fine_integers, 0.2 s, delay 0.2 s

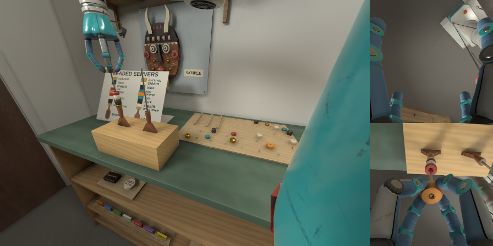R 590 -230 1089, 0 -1 -100, -93 38 0, 20, tips 0 -16 123, 16 0 124, 0 17 123, -17 0 124. L 455 161 1274, 0 0 -100, 0 -100 0, 126, tips 0 73 123, 73 0 123, 0 -73 123, -73 0 123. Base. Head -49 26. Camera 137 -69 1102, 59 -68 -44, -75 -66 0
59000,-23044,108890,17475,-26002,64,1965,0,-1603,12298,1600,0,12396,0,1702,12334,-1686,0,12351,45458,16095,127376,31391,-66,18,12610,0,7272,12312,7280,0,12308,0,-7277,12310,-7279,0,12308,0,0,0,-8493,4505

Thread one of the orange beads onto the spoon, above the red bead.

59056,-23037,104437,17485,-26011,70,469,0,-545,11747,-300,200,11395,0,-91,11341,114,200,11451,45450,16092,127378,31392,-66,31,12610,0,7273,12311,7280,0,12308,0,-7278,12309,-7280,0,12308,-13,-4,-1,-8491,4505
